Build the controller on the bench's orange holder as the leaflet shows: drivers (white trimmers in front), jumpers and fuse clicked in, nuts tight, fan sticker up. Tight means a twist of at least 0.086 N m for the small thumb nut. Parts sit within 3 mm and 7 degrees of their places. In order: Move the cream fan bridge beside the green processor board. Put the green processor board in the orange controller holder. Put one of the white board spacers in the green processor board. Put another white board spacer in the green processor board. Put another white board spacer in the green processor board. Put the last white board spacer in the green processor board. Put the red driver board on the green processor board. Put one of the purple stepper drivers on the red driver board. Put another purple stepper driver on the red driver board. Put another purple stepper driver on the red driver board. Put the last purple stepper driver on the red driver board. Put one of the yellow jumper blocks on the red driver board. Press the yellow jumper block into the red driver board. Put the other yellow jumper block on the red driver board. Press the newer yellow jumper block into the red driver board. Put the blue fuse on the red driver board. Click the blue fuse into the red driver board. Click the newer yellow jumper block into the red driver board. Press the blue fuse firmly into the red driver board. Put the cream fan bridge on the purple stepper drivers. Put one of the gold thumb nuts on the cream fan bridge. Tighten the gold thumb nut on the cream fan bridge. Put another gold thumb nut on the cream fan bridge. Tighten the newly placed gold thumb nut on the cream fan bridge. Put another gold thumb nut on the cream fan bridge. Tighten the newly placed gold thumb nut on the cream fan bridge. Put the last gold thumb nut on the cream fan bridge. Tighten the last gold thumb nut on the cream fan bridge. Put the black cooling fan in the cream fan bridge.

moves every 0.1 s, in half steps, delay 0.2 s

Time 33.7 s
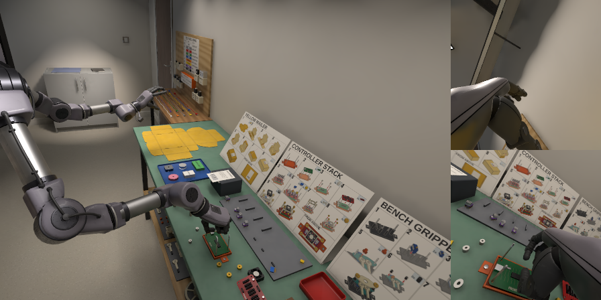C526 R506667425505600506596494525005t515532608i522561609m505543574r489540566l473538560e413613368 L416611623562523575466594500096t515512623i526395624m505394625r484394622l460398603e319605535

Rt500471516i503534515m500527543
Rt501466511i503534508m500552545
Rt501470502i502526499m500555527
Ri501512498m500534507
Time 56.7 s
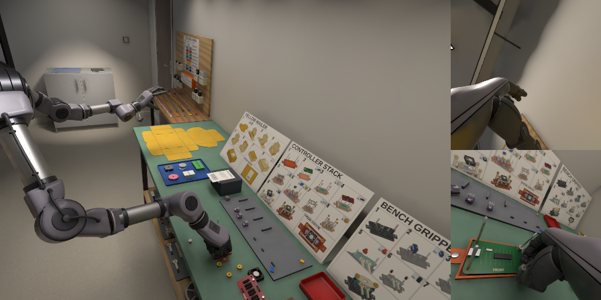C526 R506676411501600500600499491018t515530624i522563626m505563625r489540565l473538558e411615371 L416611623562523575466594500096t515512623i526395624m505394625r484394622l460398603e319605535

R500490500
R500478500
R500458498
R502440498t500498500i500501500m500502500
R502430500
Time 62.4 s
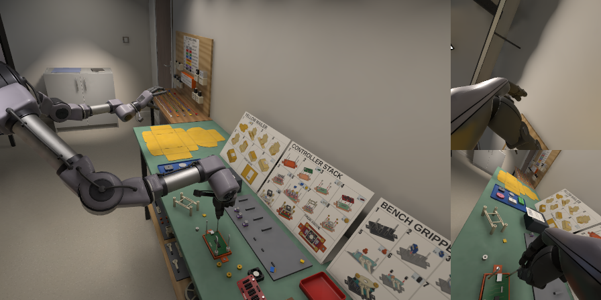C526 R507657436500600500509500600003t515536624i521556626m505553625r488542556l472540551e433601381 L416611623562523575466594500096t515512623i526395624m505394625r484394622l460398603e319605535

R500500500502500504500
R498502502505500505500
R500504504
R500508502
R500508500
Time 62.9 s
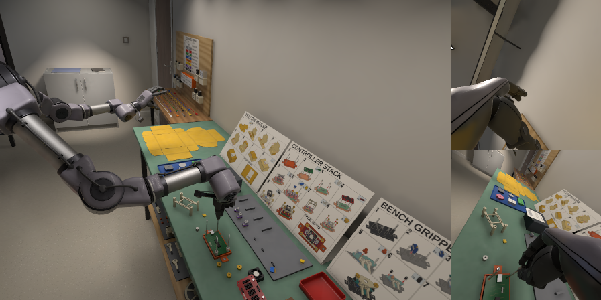C526 R507657436498600502509498600003t515536624i521556626m505553625r488542556l472540551e433601382 L416611623562523575466594500096t515512623i526395624m505394625r484394622l460398603e319605535

hold
R500504500
R500504500
hold
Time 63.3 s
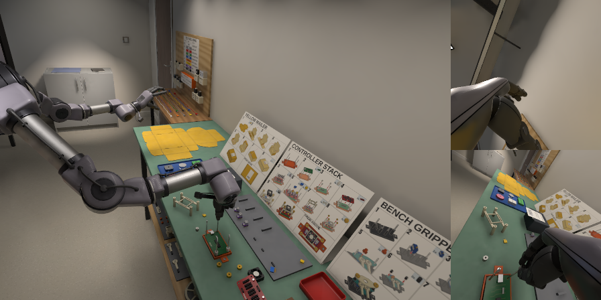C526 R507659436498600502509498600003t515536624i521556626m505553625r488542556l472540551e433601383 L416611623562523575466594500096t515512623i526395624m505394625r484394622l460398603e319605535

hold
hold
R500506500
R500512500
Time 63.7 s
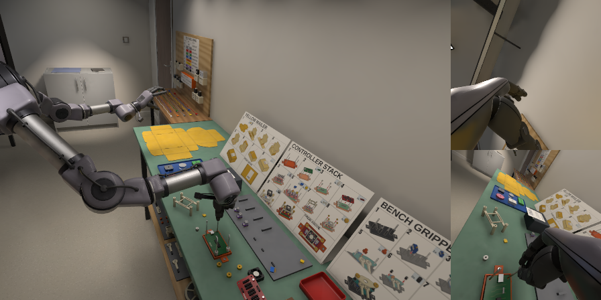C526 R507659436498600502509498600003t515536624i521556626m505553625r488542556l472540551e433601383 L416611623562523575466594500096t515512623i526395624m505394625r484394622l460398603e319605535

R500512502
R500508502
R500504500i499493497m500498499r500501500l500500499
hold
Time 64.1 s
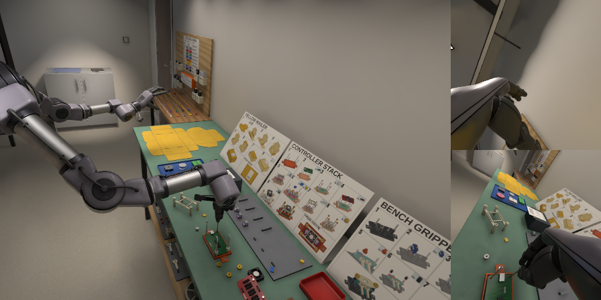C526 R506661436498600502509498600003t515536624i521555626m505553625r488542556l472540551e433602384 L416611623562523575466594500096t515512623i526395624m505394625r484394622l460398603e319605535

hold
hold
R500508500
R500518500
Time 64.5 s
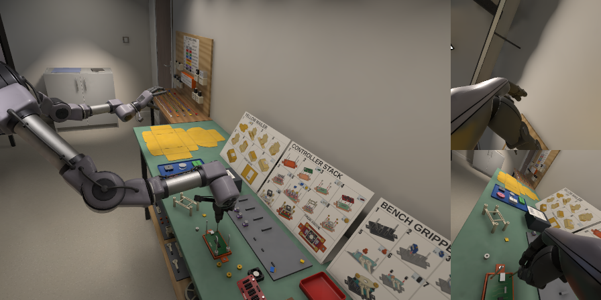C526 R506662436498600502509498600003t515536624i521555625m505553625r488543556l472540551e433602384 L416611623562523575466594500096t515512623i526395624m505394625r484394622l460398603e319605535

R500530502
R500538502
R500542500
R500542502
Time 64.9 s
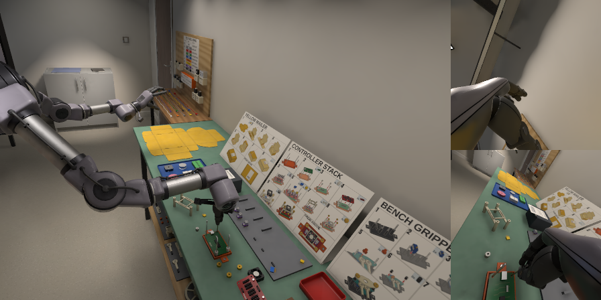C526 R506665436498600502509498600003t515536624i521555625m505553625r488543556l472540551e433603386 L416611623562523575466594500096t515512623i526395624m505394625r484394622l460398603e319605535

R500534502
R500522502
R500514500
R500508500t502508497i500495498m500499499
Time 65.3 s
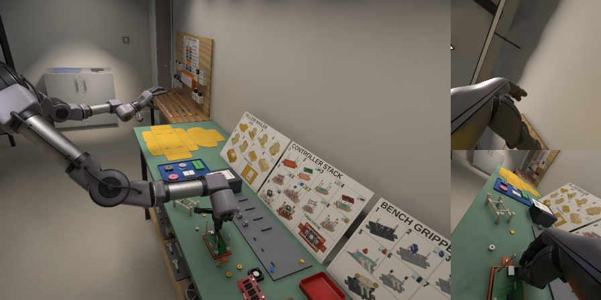C526 R506674436498600502509498600003t515536624i521555625m505553625r488543556l472540551e433605392 L416611623562523575466594500096t515512623i526395624m505394625r484394622l460398603e319605535

Rt501503499i500498499m500499500
Rt500499500i500501500m500501500
hold
Rt500499500i500501500m500501500
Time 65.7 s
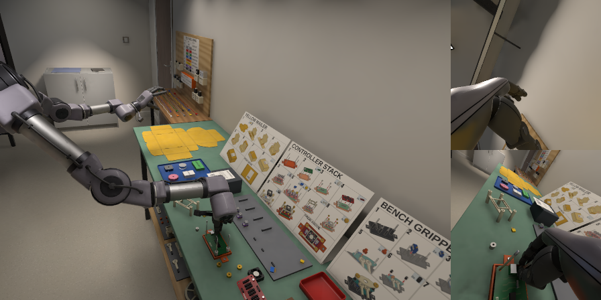C526 R506676436498600502509498600004t515536624i521555625m505553625r488543556l472540551e433605393 L416611623562523575466594500096t515512623i526395624m505394625r484394622l460398603e319605535

Ri500501500m500502500
Rt500497500i500503500m500504500
Rt500495500i501506500m500508500r500499503l500499503
Rr500499505l501498505
Rt500498500r500499505l501498505
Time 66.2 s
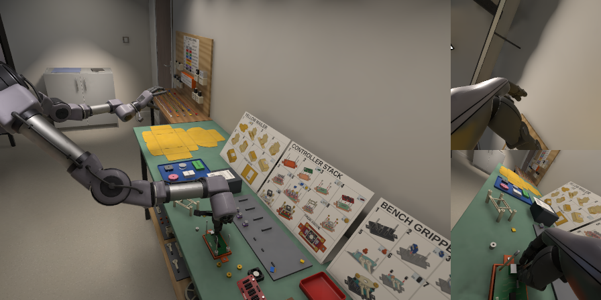C526 R506676436498600502509498600010t515533624i521558625m505557625r488543556l472540551e433605393 L416611623562523575466594500096t515512623i526395624m505394625r484394622l460398603e319605535

Rr500499505l500499505
Rt500501500r500499505l500500504
Rr500498504
hold
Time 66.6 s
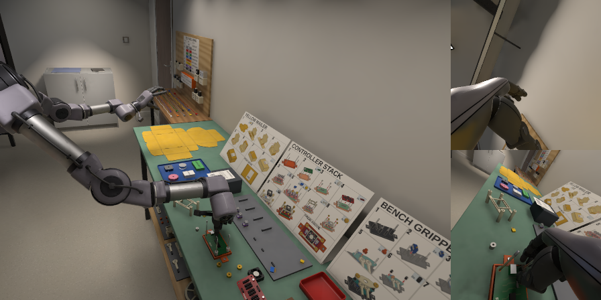C526 R506676436498600502509498600018t515530624i522563625m505562625r489541562l473538557e433605393 L416611623562523575466594500096t515512623i526395624m505394625r484394622l460398603e319605535

Rl500500501
R500498500
R500490500
R500478500
R500458500
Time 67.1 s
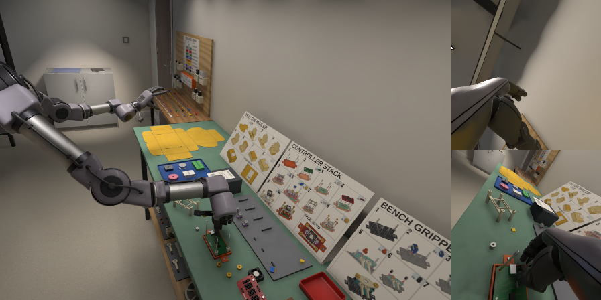C526 R506676436498600502509498600017t515531624i522563625m505562625r489540566l473538559e433605393 L416611623562523575466594500096t515512623i526395624m505394625r484394622l460398603e319605535

R500440500t500499500i500501500m500502500
R502430500
R500430500i500501500
R492440501500502500500
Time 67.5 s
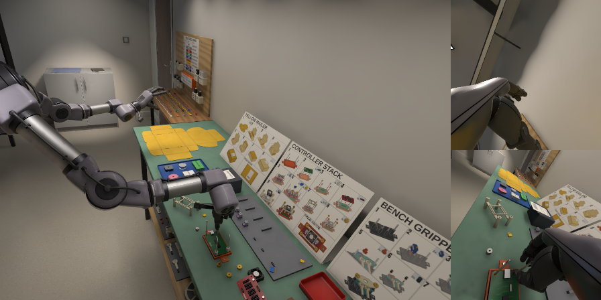C526 R506667436498600502509498600017t515531624i522563625m505563625r489540566l473538559e433604387 L416611623562523575466594500096t515512623i526395624m505394625r484394622l460398603e319605535

R482454502500504500500
R461478507500510500500
R443498511498514500500
R433520512498514500500
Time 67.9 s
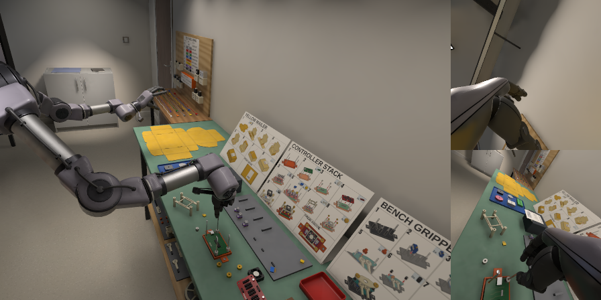C526 R505654437498600502510499599019t515530624i522564625m505564625r489540566l473538559e433600378 L416611623562523575466594500096t515512623i526395624m505394625r484394622l460398603e319605535

R441536511500512498500
R461552507500508500500
R478564503500506500500
R492564503
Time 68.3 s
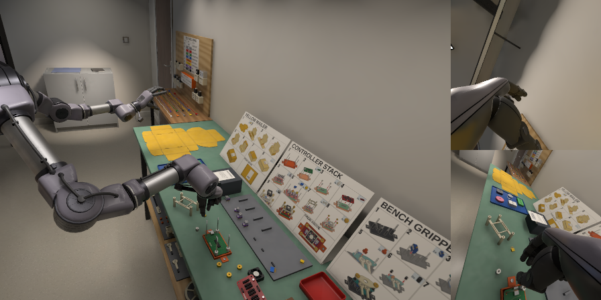C526 R492657439500600500520500598020t515530624i522564625m505564625r489540566l473538559e425601367 L416611623562523575466594500096t515512623i526395624m505394625r484394622l460398603e319605535

R496558502
R500538500
R502522498
R502510500
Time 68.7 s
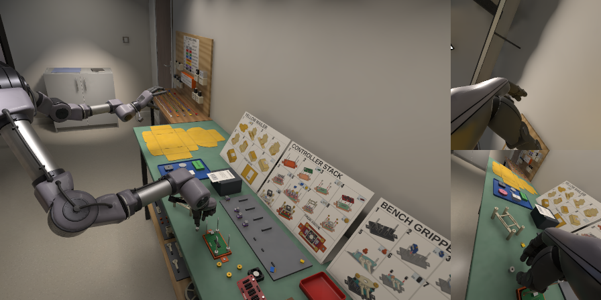C526 R489671439499600500523500597020t515530624i522564625m505564625r489540566l473538559e420609371 L416611623562523575466594500096t515512623i526395624m505394625r484394622l460398603e319605535

R500504500
hold
hold
R495510505
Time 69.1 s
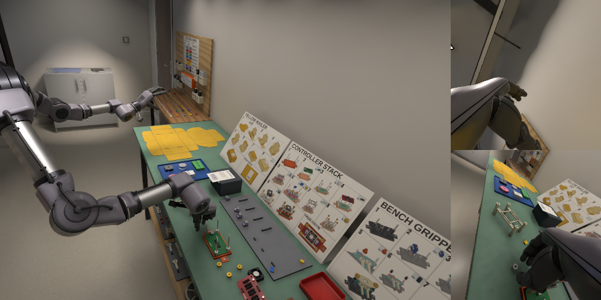C526 R489674439500600500523500597020t515530624i522564625m505564625r489540566l473538559e419611373 L416611623562523575466594500096t515512623i526395624m505394625r484394622l460398603e319605535

R489522507
R487524508
R492518503t500501500i500499500m500499500
R498512500t500504500i500495500m500496500
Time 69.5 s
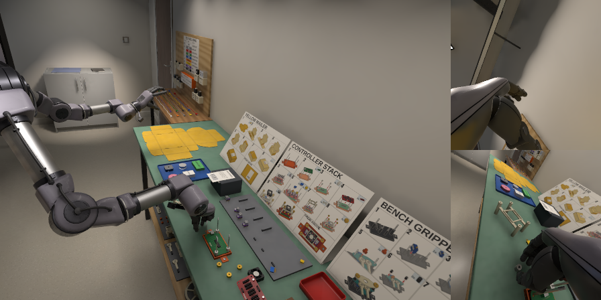C526 R488677440499600500523500597020t515530624i522564625m505564625r489540566l473538559e418612374 L416611623562523575466594500096t515512623i526395624m505394625r484394622l460398603e319605535

R500508500
Rt500504500i500495500m500496500
Rt500504500i500495500m500496500
Ri500495500m500496500
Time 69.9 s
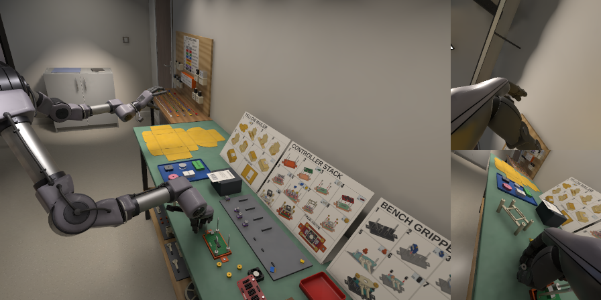C526 R487679440500600500523500597012t515533624i522560625m505561625r489540566l473538559e417613375 L416611623562523575466594500096t515512623i526395624m505394625r484394622l460398603e319605535

Rt500504500i499495500m500495500
R500498500t500499500i499494500m500495500
R500490500t500501500i500498500m500499500
R500480498t501506498i500497498m500499499l500500499
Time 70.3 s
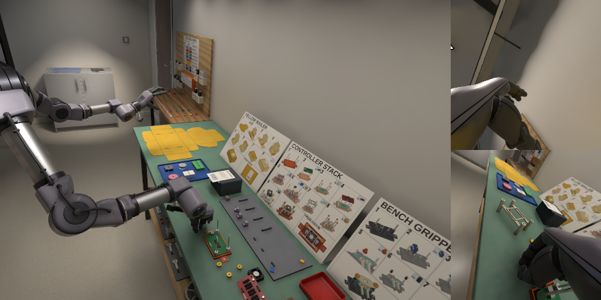C526 R487679441500600500523500597006t515535625i521555626m505557625r489540566l473538559e417614375 L416611623562523575466594500096t515512623i526395624m505394625r484394622l460398603e319605535

R502460498500508500500t501512496i500497498m500498498r500500497l500500497
R504442498500516500500t502514496i500495498m500496498
R505432495500530500500t501510497r500500497
R505430493500544500500t501510497i499493497r500500497l500500498
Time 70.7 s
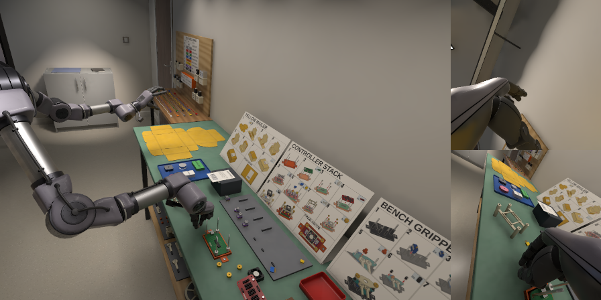C526 R487672440500600500527500596004t515537624i521555626m505556625r489540564l473538558e417612372 L416611623562523575466594500096t515512623i526395624m505394625r484394622l460398603e319605535

R505436493500556500500t501509497m500495497l500500498
R507446493500562502500r500500497l500500498
R507466493500564502500r500501497l500500498
R507484493500566500500
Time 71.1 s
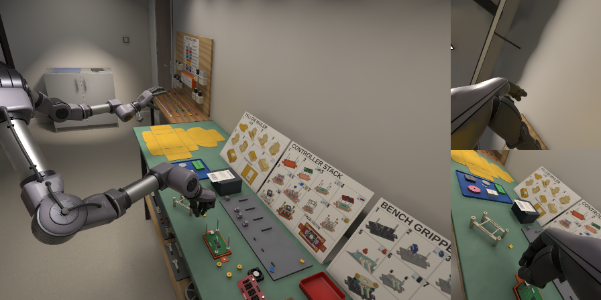C526 R489658439500600500558500581003t515537624i521554625m505556625r489540561l473538555e418605362 L416611623562523575466594500096t515512623i526395624m505394625r484394622l460398603e319605535

R505498493500566500500i500495498r500501498l500501498
R507500493500566500500
R509502493498566500500m500496499r500501498l500501498
R509502491498566500500
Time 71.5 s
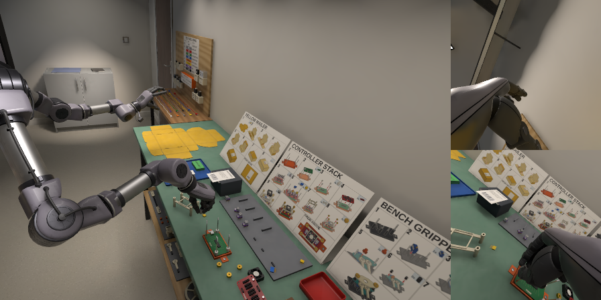C526 R490654437499600501590500545003t515537624i521554625m505556624r488541558l473538553e413610365 L416611623562523575466594500096t515512623i526395624m505394625r484394622l460398603e319605535

R507502493498566500500
R507502493498568500500m500496498r500501499l500501499
R507504493498566500500
R507504493498566500500
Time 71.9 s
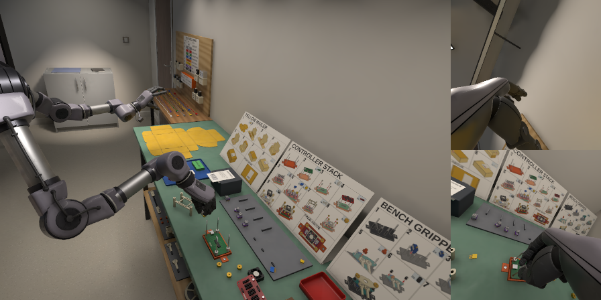C526 R492654435500600501600500497003t515537624i521554625m505556625r488542556l473539551e409620378 L416611623562523575466594500096t515512623i526395624m505394625r484394622l460398603e319605535

R507504493496566500500
R507502493498566502500
R507502495498564502500
R507502493498564502500
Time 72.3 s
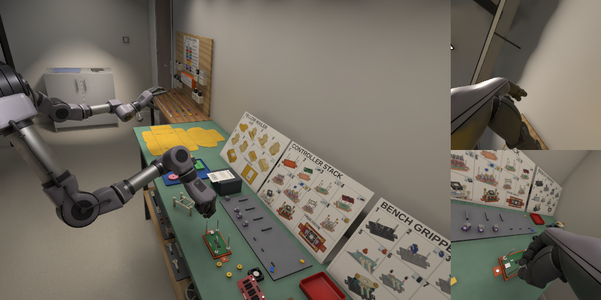C526 R494654433500600501586500450003t515537624i521554625m505556625r488543555l472540551e409624394 L416611623562523575466594500096t515512623i526395624m505394625r484394622l460398603e319605535

R505502495498560502500
R505502495498550500500
R504504498498536500500
R502508498498524502500
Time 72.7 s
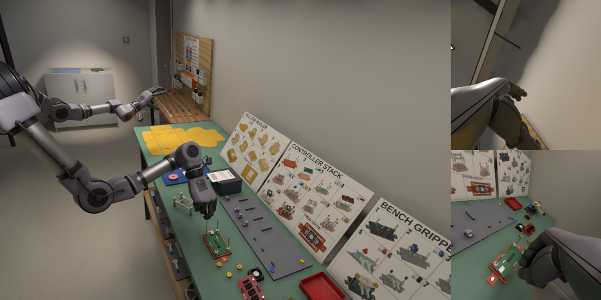C526 R496654432500600501555501417003t515537624i521554625m505556625r488543555l472540551e414622407 L416611623562523575466594500096t515512623i526395624m505394625r484394622l460398603e319605535

R500512498
R500512500
R500510500500500500500
hold
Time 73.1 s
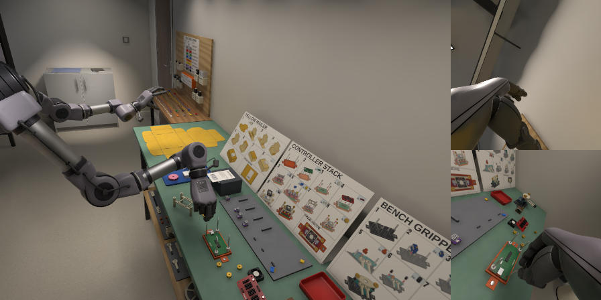C526 R496656431500600500542500409003t515537624i521554625m505556625r488543555l472540551e416620412 L416611623562523575466594500096t515512623i526395624m505394625r484394622l460398603e319605535

hold
hold
R500502502496500500500
R500504504494500501500
R499506504496500500500
